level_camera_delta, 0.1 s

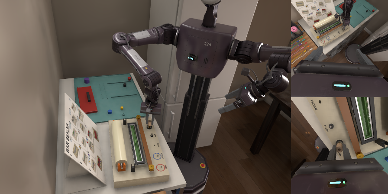R 77 849 980, 0 100 0, -99 0 13, 20. L 370 542 766, -59 74 33, 49 0 87, 110. Base. Camera 1830, 4 57 82, 100 -6 0

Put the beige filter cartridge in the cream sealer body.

R500505500500499501498 L500500500500500500500 B500500500
